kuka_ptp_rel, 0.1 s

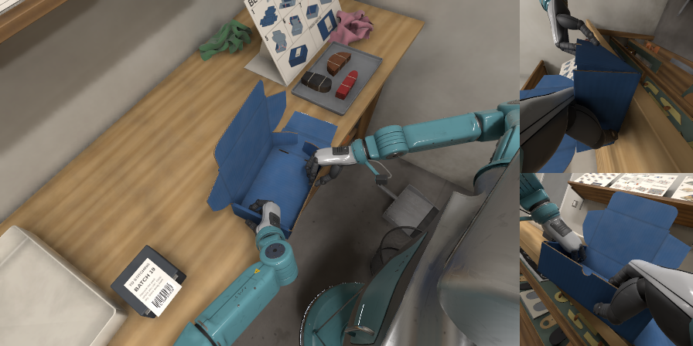R joints -10 60 -18 129 33 -21 34, 392 -197 886, 25 45 -86, 86 31 41, 0, tips 16 30 123, 22 45 124, 4 41 122. L joints 75 22 -108 112 0 -58 33, 469 -22 872, 69 11 -71, -22 97 -7, 4, tips 13 -32 124, 19 -50 125, 4 -52 125. Torso joints 315. Base. Camera 229 172 1628, 35 -36 -87, -81 -58 -8

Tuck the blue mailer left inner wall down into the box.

R: SET_index({index_x 0.0, index_y -1.5, index_z -0.9})
L: GRIP(0.0)
